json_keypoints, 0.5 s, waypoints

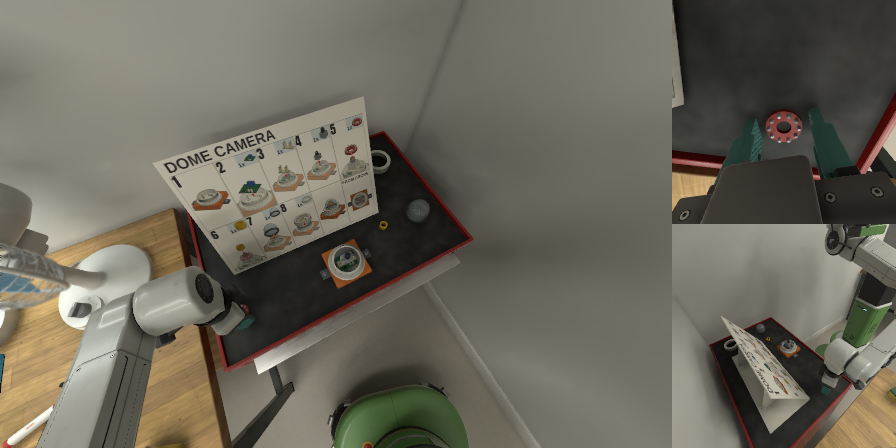R 589 394 13, 0 0 -100, -81 -59 0, 50. Base. Head -11 64. Camera 503 183 571, 43 -8 -90, -19 -98 0
{"arm": {"points": [589.1, 393.6, 133.3, 616.8, 414.7, 13.2, 560.6, 373.4, 13.3]}, "base": [0.0, 0.0, 0.000], "head": [-0.192, 1.118]}

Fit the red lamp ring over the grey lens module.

{"arm": {"points": [589.2, 393.9, 133.2, 608.5, 408.8, 13.2, 569.2, 379.9, 13.2]}, "head": [-0.193, 1.116]}
